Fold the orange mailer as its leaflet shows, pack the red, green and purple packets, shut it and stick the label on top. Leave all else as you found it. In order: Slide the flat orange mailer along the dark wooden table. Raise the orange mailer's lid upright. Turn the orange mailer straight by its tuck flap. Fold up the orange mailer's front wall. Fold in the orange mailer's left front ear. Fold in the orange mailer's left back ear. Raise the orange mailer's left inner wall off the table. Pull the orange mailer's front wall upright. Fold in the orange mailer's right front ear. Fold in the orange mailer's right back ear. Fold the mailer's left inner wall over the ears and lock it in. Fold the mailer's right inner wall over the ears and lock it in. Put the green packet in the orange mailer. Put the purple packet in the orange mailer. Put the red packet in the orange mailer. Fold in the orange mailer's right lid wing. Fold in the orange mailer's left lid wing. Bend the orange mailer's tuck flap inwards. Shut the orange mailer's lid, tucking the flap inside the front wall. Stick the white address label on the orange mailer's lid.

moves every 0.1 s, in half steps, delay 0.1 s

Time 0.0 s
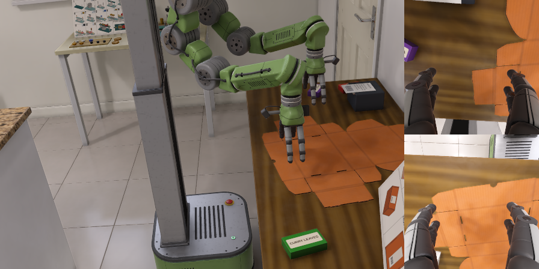C529 R549690554500600500498500600126t518426647i518574647m482574647r482426647e493642604 L587689646500600500502500400126t518574647i518426647m482426647r482574647e523644686

R499498502 L499498502
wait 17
R498498503 L497498505500498500500t500499500i500501500m500501500r500499500
R502494513t500506500i500494500m500494500r500506500 L494494513498484499500t500494500i500506500m500506500r500494500
R506490525499500497500t500512500i500489500m500489500r500511500 L494492522497470498500t500488500i500512500m500512500r500488500
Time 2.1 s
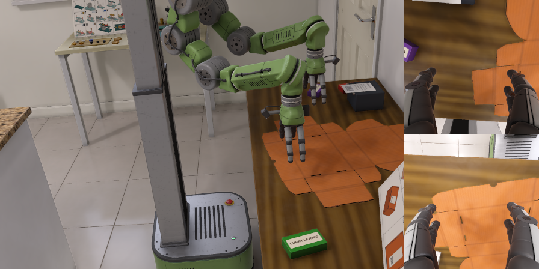C529 R550689554500600500499500600126t518426647i518573647m482573647r482427647e493642604 L587689646500600500503500400126t518573647i518427647m482427647r482573647e523644687

R509488531t500511500i500489500m500489500r500511500 L492490528497464498500t500489500i500512500m500512500r500488500
R510488534499500497500t500509499i500490499m500490499r500511499 L493490531499462497500t500491500i500511500m500511500r500489500
R511488532500500496500t500506500i500489500m500489500r500511500 L494488529499462497500t500494500i500511500m500511500r500489500
R512490531t500505500i500489500m500489500r500511500 L495490527498462499500t500495500i500511500m500511500r500489500
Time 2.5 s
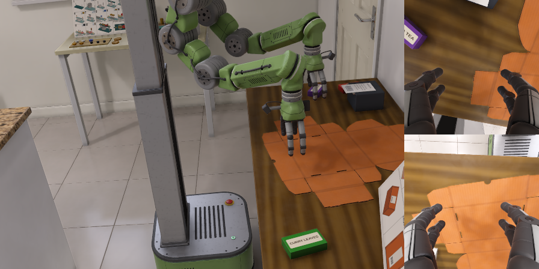C529 R551688559501600500499501600106t518439647i518561647m482561647r482439647e492642606 L586688651502600499525498403105t518561647i518440647m482440647r482560647e521646689

R510490530t500506500i500495500m500495500r500505500 L493490526498462499500t500495500i500504500m500504500r500496500
R509490531501500498500t500507500i500496500m500496500r500504500 L493490526498462499500t500493500i500504500m500504500r500496500
R509490531t500508500i500496500m500496500r500504500 L494488529498462499500t500492500i500503500m500503500r500497500
R511488532500500496500t500505501i500485500m500485500r500515500 L494490529498462499500t500495501i500515500m500515500r500485500
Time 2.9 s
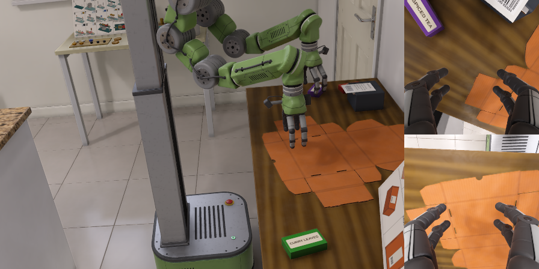C529 R554686566503600500499500600088t518448647i518551647m482551647r482449647e490642608 L585686657503600498553496415087t518552647i518449647m482449647r482551647e518648693

R509488531t500498500i500499500m500499500r500501500 L492490528499462497500t500502500i500501500m500501500r500499500
R509488531t500501500i500501500m500501500r500499500 L492490528499462497500t500499500i500499500m500499500r500501500
R510490530499500497500 L493488526498462499500
R510490530500500496500 L495490527498462499500t500497499
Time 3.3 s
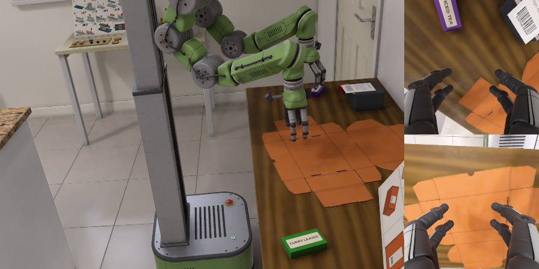C529 R557684572505600500499500600081t518450647i518547647m482547647r482453647e489642610 L584683662506600498574494433081t518550647i518453647m482453647r482547647e516650696

R510488530 L495490527498462499500
R509488531501500498500 L492490528497464498500
R511488532499500497500 L494490529498464496500
R509490531500500496500 L494490529499462497500
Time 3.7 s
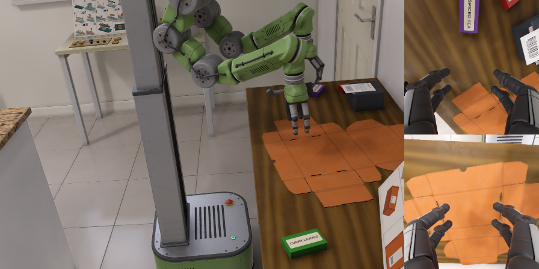C529 R559682578507600500499500600080t518452647i518548647m482548647r482453647e489642611 L583681667508600497589492455079t518548646i518452647m482452647r482548647e514651698

R510490530 L493490526498462499500
R510490530 L493490526498462499500
R510488530499500497500 L493490526498462499500
R509488531 L495488527498462499500
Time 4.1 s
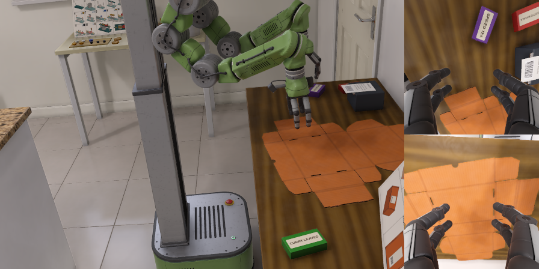C529 R562680584509600500499500600080t518452647i518548647m482548647r482453647e489642612 L582680673509600499598490481079t518548646i518452647m482452647r482548647e512652700

R509490531502500497500 L494490529498462499500
R512488531502500497500e502504501 L492490528497462498500e485490512
R512488531 L492490528495462497500
R510490530499500497500 L493490526495464497500
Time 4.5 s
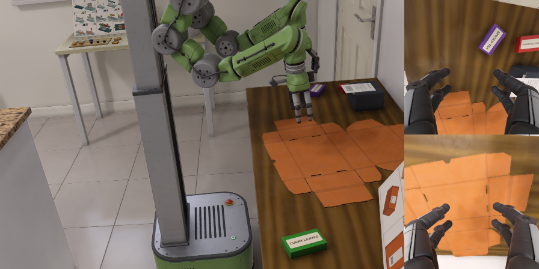C529 R564677590511599500499500600080t518452647i518548647m482548647r482453647e489643612 L581678678511599499599489509079t518548646i518452647m482452647r482548647e509650703

R510492530499500497500 L495492527494464499500
R510490530500500496500 L495490527494462499500
R509488531 L494488529494462499500
R509488531 L492490528496462500500
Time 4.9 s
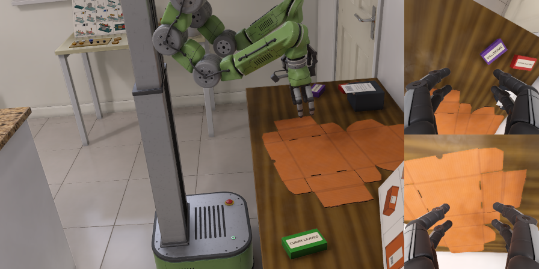C529 R567676595513599500499500600080t518452647i518548647m482548647r482453647e489643613 L581676683513599498594489532079t518548646i518452647m482452647r482548647e508651705

R510488530499500497500 L493490526497462498500
R510490530500500496500 L493490526495462497500
R510490530 L493490526494464499500
R510490530 L493490526494464499500
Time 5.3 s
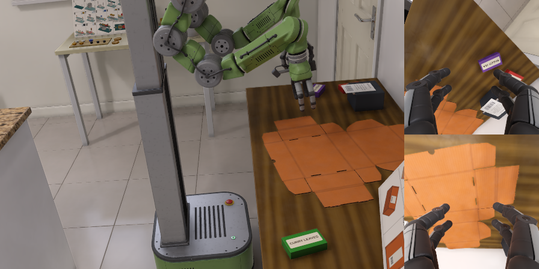C529 R569674602515599500499500600080t518452647i518548647m482548647r482453647e491643613 L579674689515599498580489559079t518548646i518452647m482452647r482548647e505650707

R510488530501498498500 L494490529494462499500
R510488530500498496500 L495488527495462497500
R509488531500500496500 L493490526495462497500
R507490530 L493490526495464497500
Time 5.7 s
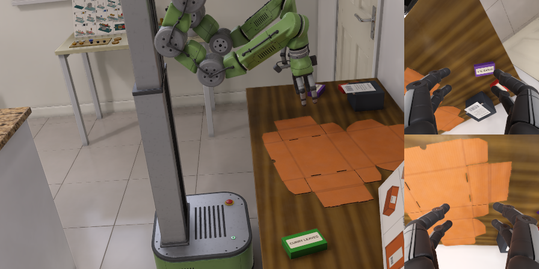C529 R572672608517599500498500600080t518452647i518548647m482548647r482453647e492643614 L579672695517599498561491579079t518548646i518452647m482452647r482548647e503650709

R508490529501500498500 L492490528494464499500
R510490530499500497500 L493490526494462499500
R510490530500500496500 L493490526494462499500
R510490530 L493490526494462499500
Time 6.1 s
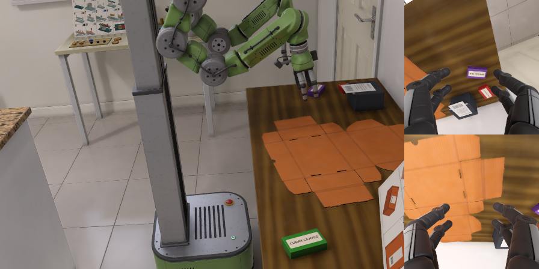C529 R574670615518598500499501600080t518452647i518548647m482548647r482453647e494643615 L578670700519598498538495592079t518548646i518452647m482452647r482548647e501649711

R510488530 L493490526494462499500
R510488530501500498500 L493490526495462497500
R510490530500500496500 L493488526495464497500
R509490527 L494490525496466500500
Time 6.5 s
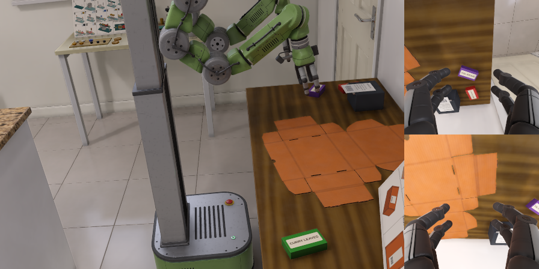C529 R577668621520598500499500600080t518452647i518548647m482548647r482453647e496642616 L577668706521598499512498599079t518548646i518452647m482452647r482548647e499649712

R506492518 L495494516497478501500
L497498505
hold
hold
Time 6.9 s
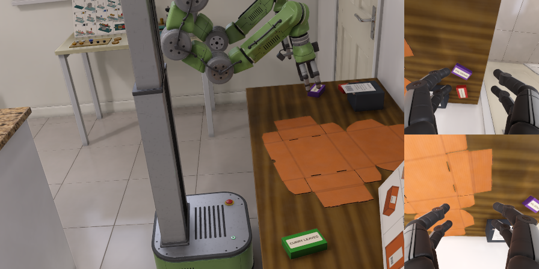C529 R578667624521598500499500600080t518452647i518548647m482548647r482453647e497642616 L576667709520598500498500600079t518548646i518452647m482452647r482548647e499648712

hold
hold
R496498500 L497498501
hold
hold
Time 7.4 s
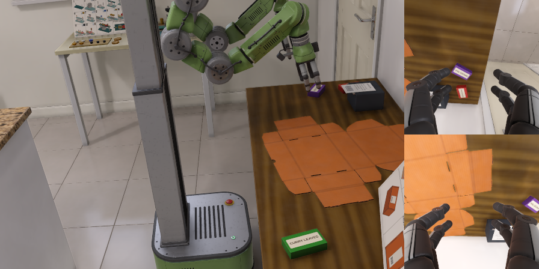C529 R578667623521598500498500600080t518452647i518548647m482548647r482453647e497642616 L576667709520598500499500600079t518548646i518452647m482452647r482548647e499648712

R497498501
hold
R497500501
R498510499e500512500 L497508501e498510499
R498524499e500526500 L497524501e498526499
R498538499e500538500 L497538501e498538499
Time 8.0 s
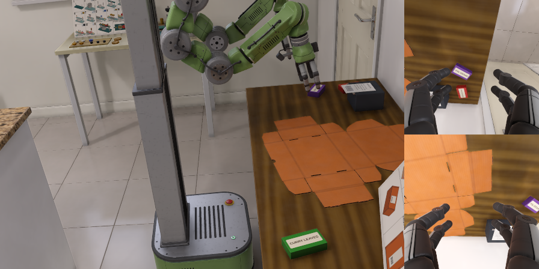C529 R578668623521598500498500600080t518452647i518548647m482548647r482453647e497645616 L576668709521598500499500600079t518548646i518452647m482452647r482548647e499650712

R497538501e502540501 L498538499e500540500
R497530501e502532501 L498530499e500532500
hold
hold
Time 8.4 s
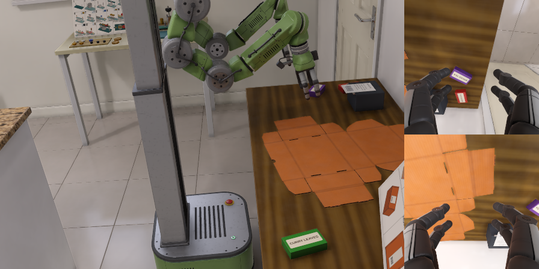C529 R578675623521598500499500600080t518452647i518548647m482548647r482453647e497651616 L576676709520598500499500600079t518548646i518452647m482452647r482548647e499656712

hold
hold
hold
R500500500 B500499500
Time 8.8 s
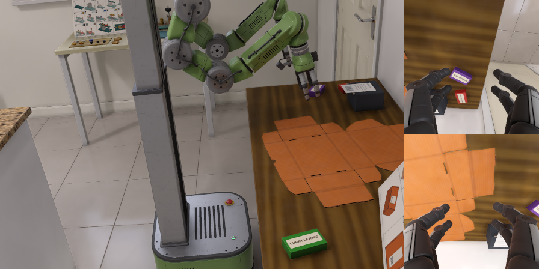C529 R577675623521598500498500600080t518452647i518548647m482548647r482453647e497651616 L576675709521598500499500600079t518548646i518452647m482452647r482548647e499656712

B499494499
B497485498
B495474497
B493464496
